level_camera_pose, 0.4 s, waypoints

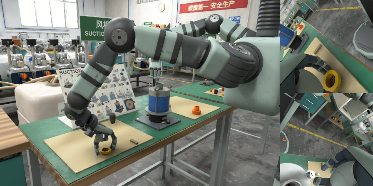R 82 198 954, 0 100 0, 0 0 -100, 9, tips 13 24 105, 13 55 105, 5 36 62, -8 34 56. L -122 400 680, 0 100 0, -75 0 -66, 49, tips 13 -9 104, 20 -70 105, 5 -70 105, -8 -34 55. Base. Camera 416, 0 26 97, 100 -1 0
R521549489500600500500500400009t500500500i500500500m500500500r500500500 L469600420500600500425500434049t500500500i500500500m500500500r500500500 B500500500

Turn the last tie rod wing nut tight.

R521551488500600500502500400009 Lm500501500
